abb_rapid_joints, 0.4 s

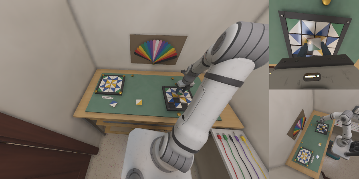R joints 17 25 116 0 38 -35, 505 -139 73, 0 -1 -100, 31 -95 1, 47. Torso joints 467. Base. Camera -2 162 672, 61 10 -78, 16 -99 0
MoveAbsJ [17.2,25.4,116.2,-0.4,38.1,-34.8], vmax, fine, tool0;
g_MoveTo 46.8;
Set_torso [467.2];
Set_base [0.0,0.0,0.0];

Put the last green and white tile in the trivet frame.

MoveAbsJ [14.4,16.4,132.0,-0.4,31.4,-24.7], vmax, fine, tool0;
g_MoveTo 36.8;
Set_base [-0.1,0.0,0.0];
